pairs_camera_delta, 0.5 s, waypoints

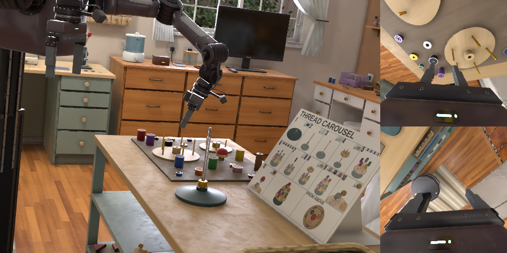R -309 -136 1352, -13 97 22, -32 17 -93, 110. L -23 -13 2020, -46 86 22, -7 21 -98, 45. Base. Camera 542, 13 -97 -22

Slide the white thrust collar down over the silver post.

R: position x=+0 y=+0 z=+0 rotation rx=+0.1 ry=+0.1 rz=+0.0 | L: position x=+4 y=+11 z=+40 rotation rx=+1.9 ry=-38.9 rz=+3.9 | base forward=+0 left=+0 turn_left=+0.0
